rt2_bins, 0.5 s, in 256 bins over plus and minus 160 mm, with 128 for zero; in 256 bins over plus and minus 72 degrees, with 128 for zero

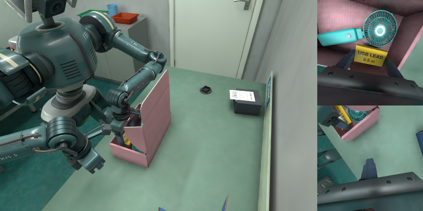R 363 -271 155, 0 20 -98, 95 -30 -6, 0. L 333 -75 67, 0 1 -100, 5 -100 -1, 84. Base. Camera 700 -461 676, -35 66 -66, 90 42 -6

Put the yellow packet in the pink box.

0 128 128 128 128 128 128 255 128 128 94 128 128 128 67 128 128 128
